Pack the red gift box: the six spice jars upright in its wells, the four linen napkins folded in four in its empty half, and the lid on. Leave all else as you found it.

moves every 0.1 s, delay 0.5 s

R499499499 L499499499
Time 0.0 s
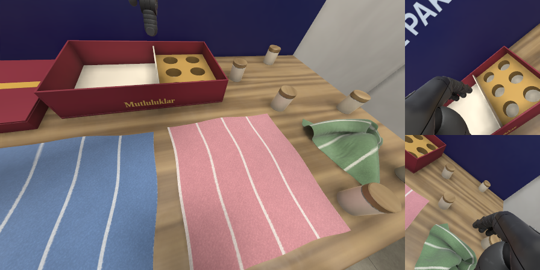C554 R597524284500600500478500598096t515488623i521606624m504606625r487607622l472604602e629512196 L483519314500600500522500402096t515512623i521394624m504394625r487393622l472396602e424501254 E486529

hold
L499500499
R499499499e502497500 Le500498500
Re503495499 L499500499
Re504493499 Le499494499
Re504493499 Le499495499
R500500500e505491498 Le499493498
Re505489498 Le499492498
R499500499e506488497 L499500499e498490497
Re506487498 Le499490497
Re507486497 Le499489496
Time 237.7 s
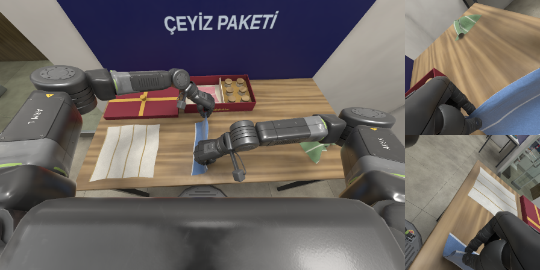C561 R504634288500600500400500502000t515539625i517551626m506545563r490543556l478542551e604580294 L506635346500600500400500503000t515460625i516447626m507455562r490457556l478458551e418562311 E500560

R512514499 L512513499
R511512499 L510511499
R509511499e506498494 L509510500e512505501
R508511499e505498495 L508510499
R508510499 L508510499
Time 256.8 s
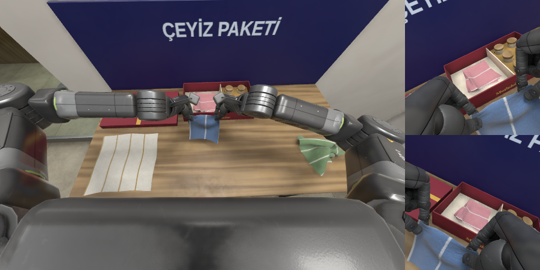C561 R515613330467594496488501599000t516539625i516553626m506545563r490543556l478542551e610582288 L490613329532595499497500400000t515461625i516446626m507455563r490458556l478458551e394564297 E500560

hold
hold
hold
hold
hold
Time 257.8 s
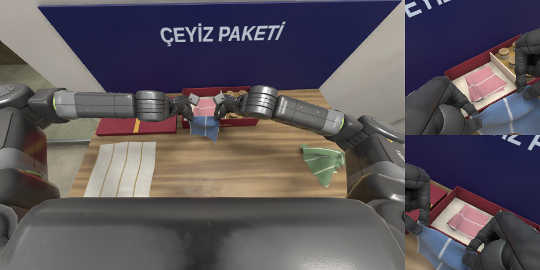C561 R515613329467594496488500599000t516539625i516553626m506545563r490543556l478542551e610582287 L490613328532595499497500400000t515461625i516446626m507455563r490458556l478458551e394564297 E500560

hold
hold
hold
hold
hold
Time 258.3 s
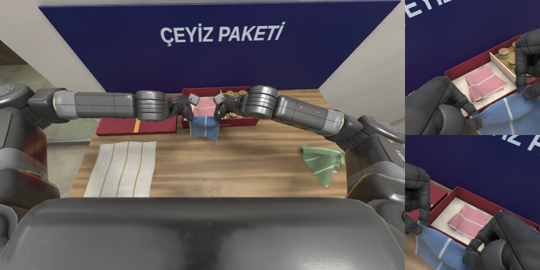C561 R515613329467594496488500599000t516539625i516553626m506545563r490543556l478542551e610582288 L490613328532595499497500400000t515461625i516446626m507455563r490458556l478458551e394564297 E500560

hold
hold
hold
hold
hold
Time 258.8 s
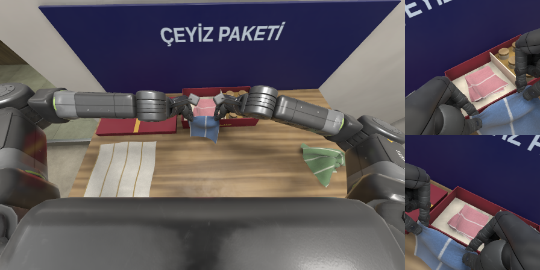C561 R515613329467594496488500599000t516539625i516553626m506545563r490543556l478542551e610582288 L490613328532595499497500400000t515461625i516446626m507455563r490458556l478458551e394564297 E500560

hold
R500500505 L500500505
R500501512 L500502512
R500503520500499499500 L500503520500501500500
R499504525 L499504525500501501500
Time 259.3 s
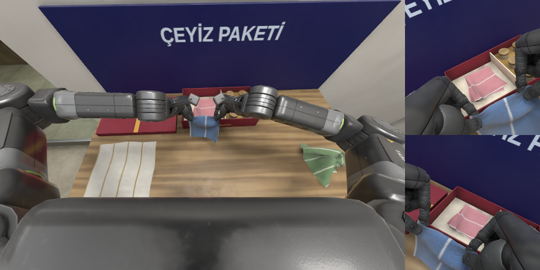C561 R515613329467594496488500599000t516539625i516553626m506545563r490543556l478542551e610582288 L490613328532595499497500400000t515461625i516446626m507455563r490458556l478458551e394564297 E500560

R499505529500498499500 L499505528500501501500
R500505529 L500505529
R500506529501499499500 L500506528501501500500e506498505
R500507527501499499500 L499507527
R500508524 L499508524
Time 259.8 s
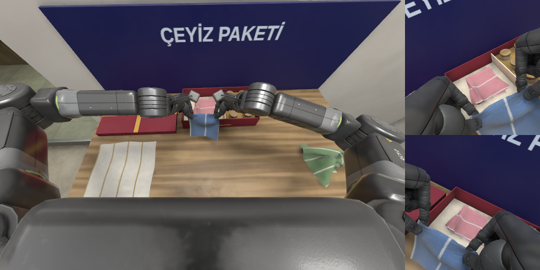C561 R515614334468595496488500599000t516539625i516553626m506545563r490543556l478542551e609582289 L490614333532595499496500400000t515461625i516446626m507455563r490458556l478458551e394564298 E500560

R500509522 L499509522500500500500
R500511520e493500505 L499511521
R500511519 L500512520
R500512519 L500512519
R500512519 L499512518
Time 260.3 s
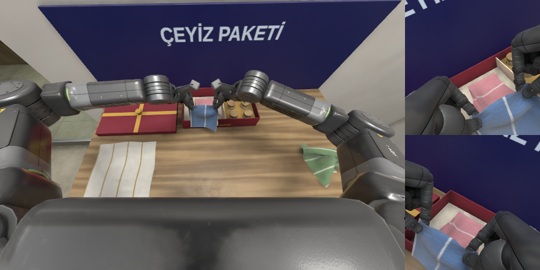C561 R515617348469595495485500599000t515539625i516553626m506545563r490543556l478542551e605582292 L490617347531595498494500400000t515461625i516446626m507455563r490458556l478458551e397563300 E500560

R500513519 L499512518
R500512518 L499513518
R500512516 L500513516
R500512514 L500512515
R500512513 L500511513e509502505
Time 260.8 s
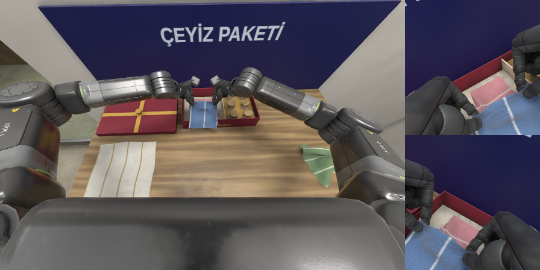C561 R515623359469595495485500599000t515539625i516553626m506545563r490543556l478542551e601583295 L489623358531595498494500400000t515461625i516446626m507455563r490458556l478458551e401566302 E500560

R500512513 L499512513
R500512513 L499511513
R500512513 L500511513
R500512512 L500512512
R500511512 L500511512
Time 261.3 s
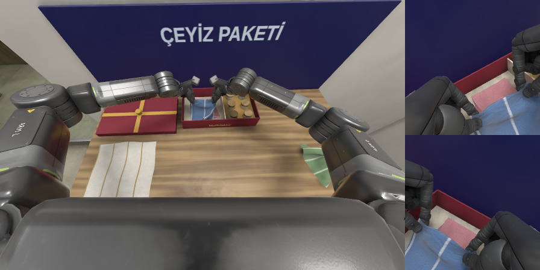C561 R515630368469595495485500599000t515539625i516553626m506545563r490543556l478542551e596585297 L489630367531595498494500400000t515461625i516446626m507455563r490458556l478458551e405569304 E500560

R500509511 L499510511
R500508510 L499508510
R500508509 L499508509
R500508510 L500508510
R500508510 L500509510
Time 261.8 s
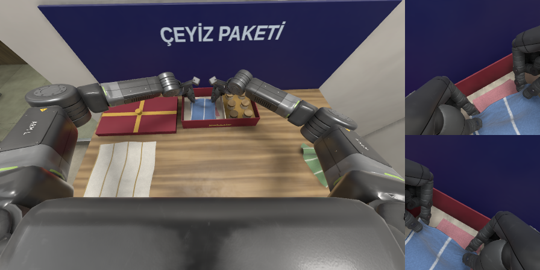C561 R515636375469595495485500599000t515539625i516553626m506545563r490543556l478542551e591587299 L489636374531595498494500400000t515461625i516446626m507455563r490458556l478458551e410571305 E500560

R500508510 L500508510
R500506508 L500506508
R499504505e493497504 L500504505
R500501503 L500501502
Lt502481493i504522491
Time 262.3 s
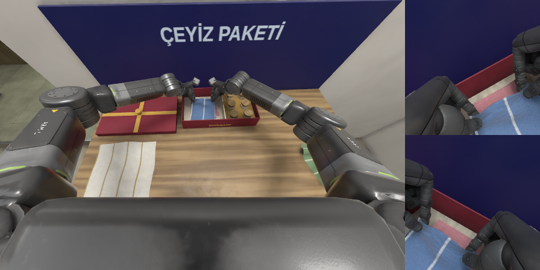C561 R514642382469595495485500599000t515539625i516553626m506545563r490543556l478542551e585588301 L489642380531595498494500400000t515461625i516446626m507455563r490458556l478458551e415574307 E500560

R500499499 Lt501487495i503516494r500499499
Lt501489496i503514495
hold
hold
L500499499
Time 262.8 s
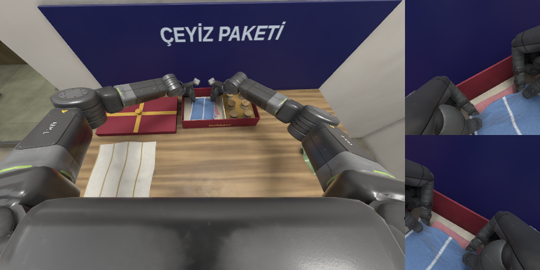C561 R515645385469595495485500599000t515539625i516553626m506545563r490543556l478542551e582588302 L489645384531595498494500400000t515461625i516446626m507455563r490458556l478458551e418576307 E500560

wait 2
R500499500t502521492i504478491 L500499500t499490497i500513496r500500501
R500499501t501511495i502489495m500499504r500498502l500500501 L500499501t499497498i499505498m500501504r500500503l501501502
Rt500497499i500505499m500498508r500498507l500499503 L500499501t499506499i498494499m500502508r500504505l500501503
R500498501t500490499i499512499m500499507r500498506l501498507 L500499501t499510499i498488499m500502508r500503508l500501505
R500498502t499488500i498513499m500500505l500499504 L500499502t500511500m499500507l500501504
R500498502r500500502 Lt500507501m499499504r500500504l500501504
R500499502t500497500i500503500m500500502r500500502l500500502 L500498501i500498500m500500502r500500502l500501504
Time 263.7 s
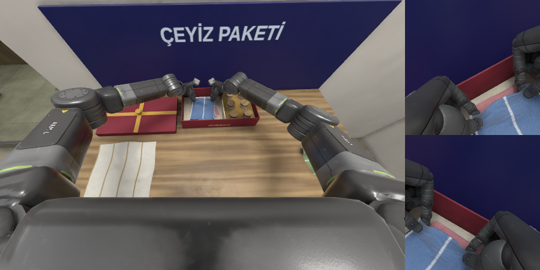C561 R515645385469595495485500599000t515539625i516553626m506545563r490543556l478542551e582588302 L489645384531595498494500400000t516461625i518446627m507455563r490457556l478458551e418576307 E500560

R500499501i500500501m500500502 L500498501m500500501r500500502l500501504
Rm500500502r500500502 Lt500499500l501501504
R500498500r500500502 Ll501500501
Rl501499501 Ll500500499
L500499499
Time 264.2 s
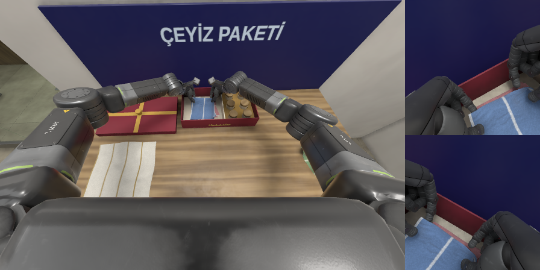C561 R514645386469595495485500599011t515528624i515565625m507543571r490540563l478540557e581588303 L489645385531595498494500400011t515472624i515435625m506457573r490460564l479460557e419576308 E500560

hold
R500498499 L500498499
R500495499 L500495500
R500491500 L500491501
R500488501 L500487501
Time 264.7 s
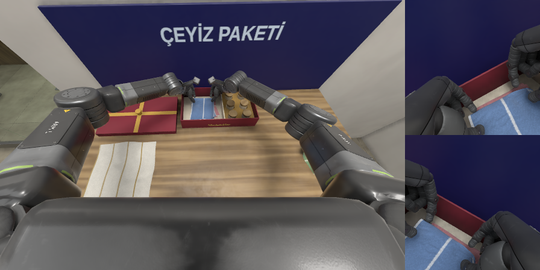C561 R514645387469595495485500599011t515528624i515566626m507543574r490540566l479539559e581587303 L489645386531595498494500400011t515472625i515434625m506457574r490460566l479461560e419576308 E500560

R500486501 L500485501e500490503
R500485500 L500483500
R500481499 L500480499
R500476498 L500476498
R501472497 L499472496500501500500
R501472494 L498471493500501501500
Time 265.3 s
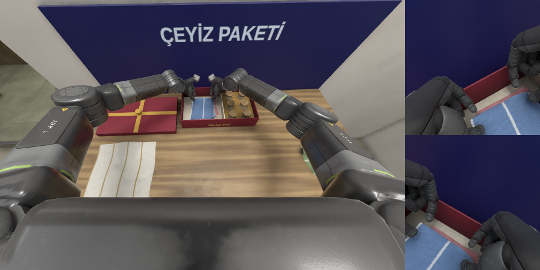C561 R514642388469595496485500599011t515528624i515566626m507543574r490540566l479539560e581586303 L489642386531595498494500400011t515472625i515434625m506457574r490460566l479461560e419574308 E500560

R505475487500497499500 L496474485500504502500
R510479475501493496500 L491480475501509504500e477483493
R515484465502489494500 L487486466502513506500
R517487461502488493500e533490486 L486488463502515507500
R518488460502488493500 L486488462501515507500
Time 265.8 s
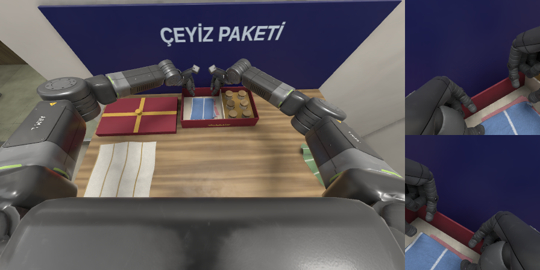C561 R515631387469595496485500599011t515528624i515566626m507543574r490540566l479539560e583583304 L489631386531595498494500400011t515472625i515434625m506457574r490460566l479461560e416569309 E500560

R518489460502488493500 L485489462501515507500
R516491464501489494500 L486491466501513506500
R512492471501491495500 L490493472501510505500
R507494482500494497500 L494495482500507503500
R503497491 L497497492
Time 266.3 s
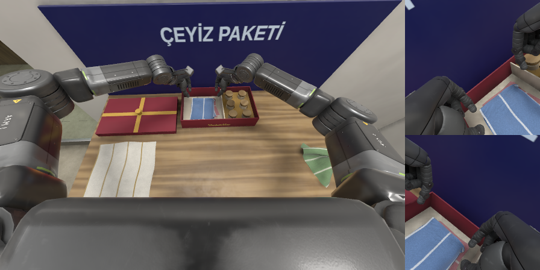C561 R521622373478597495471499596011t515528624i515566626m507543574r490540566l479539560e596579300 L483622372522597496476502403011t515472625i515434625m506457574r490460566l479461560e405561305 E500560

R501499498 L499498498
hold
hold
hold
hold
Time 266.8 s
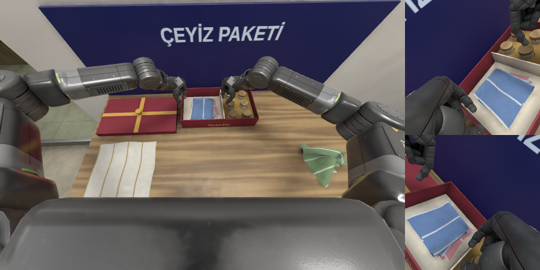C561 R528619360487599494457500590011t515528624i515566626m507543574r490540566l479539560e607575293 L478619359513599495459500409011t515472625i515434625m506457574r490460566l479461560e395557299 E500560

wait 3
L501499498 B498503500
B490511500
B480523500
B470535500
B464542500
B461545500
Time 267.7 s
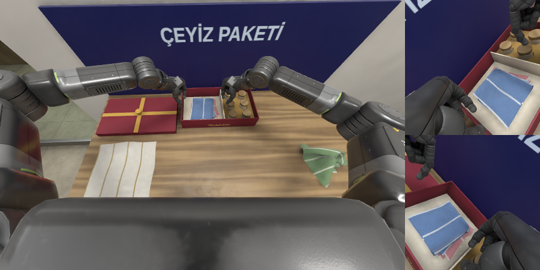C561 R528619360487599494457500590011t515528624i515566626m507543574r490540566l479539560e608575293 L478619359513599494459500409011t515472625i515434625m506457574r490460566l479461560e395557299 E500560

L499499500 B462544500
R503501501500500500500 B468538500
B475528500
B486516500
hold
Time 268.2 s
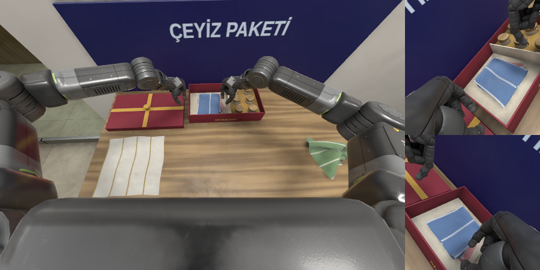C561 R527619359487599494457500590011t515528624i515566626m507543574r490540566l479539560e605575290 L477619358513599494459500409011t515472625i515434625m506457574r490460566l479461560e391557295 E500560

hold
hold
R499499500
hold
hold
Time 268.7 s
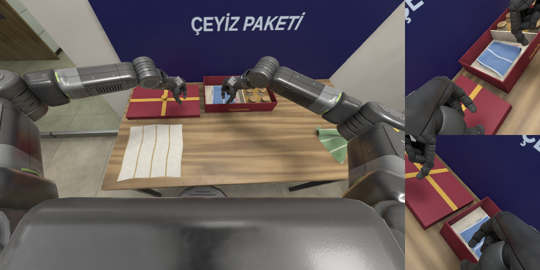C561 R529619360488599494457500590011t515528624i515566626m507543574r490540566l479539560e610575294 L479619359513599495459501409011t515472625i515434625m506457574r490460566l479461560e397557300 E500560

hold
hold
hold
hold
R493500492501497500500t500497501i500502500 L496500498501502500500t500502500i500498500
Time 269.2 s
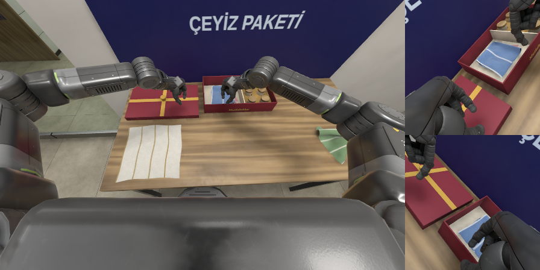C561 R528619359487599494457500590011t515528624i515566626m507543574r490540566l479539560e607575292 L477619358513599494459500409011t515472625i515434625m506457574r490460566l479461560e394557298 E500560

R485501484501494499500t500492501i500508500 L492501496501505501500t500508500i500493500
R475503474501490498500t500489500i500511499 L486503495501509501500t500512500i500489500
R469504468502487498500i500509500 L483504494502512502500
R465505464502486498500 L480505494502513502500
R465505464502486498500t500498500 L481505493502513502500
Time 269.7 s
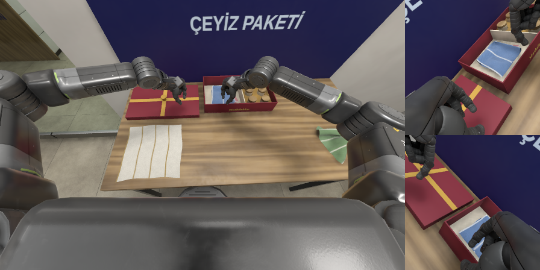C561 R528619359487599494457500590011t515528624i515566626m507543574r490540566l479539560e608575293 L478619359513599494459500409011t515472625i515434625m506457574r490460566l479461560e394557298 E500560

R465504464502486498500 L481504494502513502500
R466505464502485498500 L482504493502513502500
R466505464502485498500e482504510 L481504494502513502500
R466505465502486498500 L482505493502513502500
R466504465503486498500 L481505494502512502500
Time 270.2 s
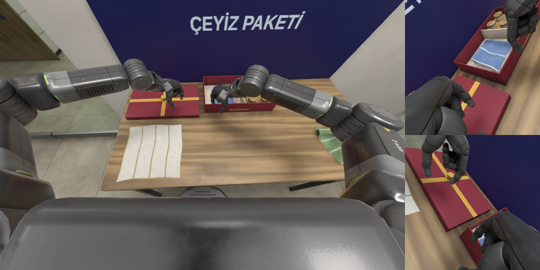C561 R516621348491599495442499582028t515517624i515577626m507543574r490540566l479539560e605578294 L471621357510599495445501416028t515483625i515424625m506457574r490460566l479461560e390557295 E500560

R466505464502486498500 L482505493502513502500
R466505464502485498500 L482505493502513502500
R467506466502486498500 L483505493502513502500
R467507468501486499500 L483506493501513502500
R468508471501487499500 L484507493501513502500
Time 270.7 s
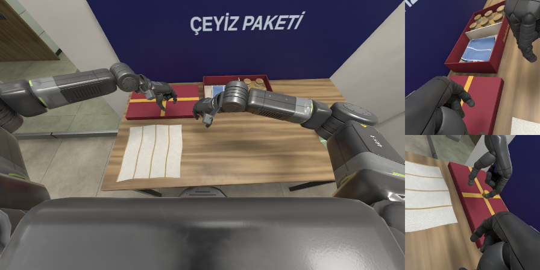C561 R497625329496600497422499563029t515516624i515577626m507543574r490540566l479539560e594582300 L461624354505600497426502433029t515484625i515423625m506457574r490460566l479461560e384558288 E500560

R469508474500488500500 L484508493501513502500
R469508475500488500500e470505506 L486509493501513501500
R468509474500488501500e469504505 L487510493501513500500e498504496
R468509474500488501500 L487511492500513500500
R468509474500488500500 L487511492500513500500
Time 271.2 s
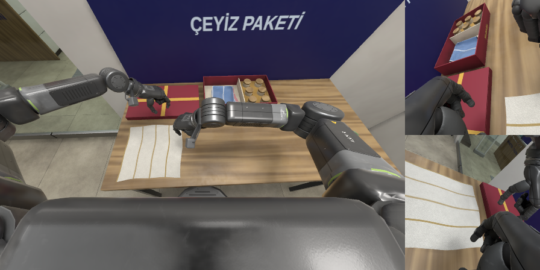C561 R482627313500600500410500544029t515516624i515577626m507543574r490540566l479539560e583585304 L452627351502600499414501449029t515484625i515423625m506457574r490460566l479461560e381560284 E500560

R468509474500487500500 L488513491500513501500
R468509474500487500500 L489514492500513501500
R469509474500488501500 L490514493500513500500
R469511475500487501500e467515490 L492514494500511500500
R471514477500488501500e469520485 L494515495500508500500
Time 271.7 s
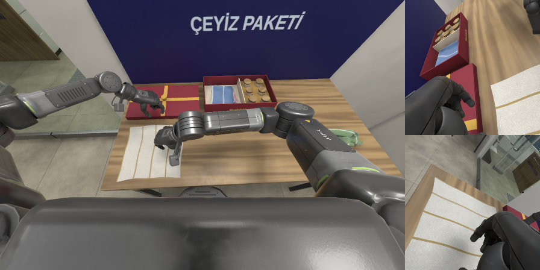C561 R464633300500600500402500522029t515516624i515577626m507543574r490540566l479539560e564588307 L444633348501600500404501471029t515484625i515423625m506457574r490460566l479461560e380563282 E500560

R479516484500492500500e477522483 L497515496500505500500
R487517491e486522483 L499515497500502500500
R494519496e493519486 L500515498
R496520498e496512490 L500515499
R497516499 L501513499
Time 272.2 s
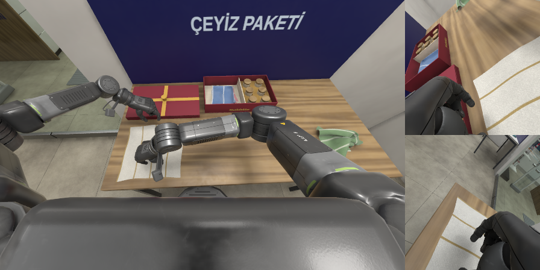C561 R449638288500600500400500502029t515516624i515577626m507543574r490540566l479539560e550592305 L439640345500600500400500491029t515484625i515423625m506457574r490460566l479461560e380567282 E500560

R498511500 L501509500
R500506500
L501500499
R501499499
hold
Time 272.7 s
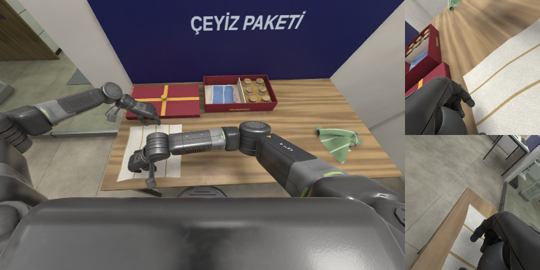C561 R441648284501600500400501495029t515516624i515577626m507543574r490540566l479539560e543601297 L438649344501600500400501495029t515484625i515423625m506457574r490460566l479461560e382571283 E500560

hold
hold
R501500499 L501500500
R501501499 L501501500
R501503499 L501502499
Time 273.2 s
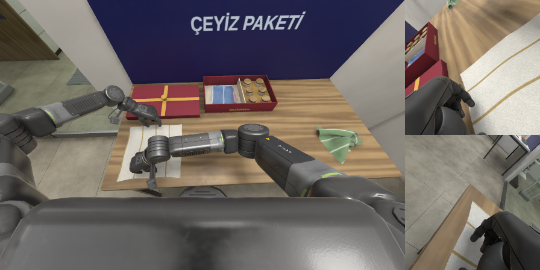C561 R441651284500600500400500495029t515516624i515577626m507543574r490540566l479539560e543602297 L438651344501600500400501495029t515484625i515423625m506457574r490460566l479461560e383572283 E500560

R501504499e500508493 L501503499
R501505499e500511490 L501504499
R501505499e500511491 L501504500
R501503500e500506495 L501503500
R501502499 L501502499
hold
L501500499
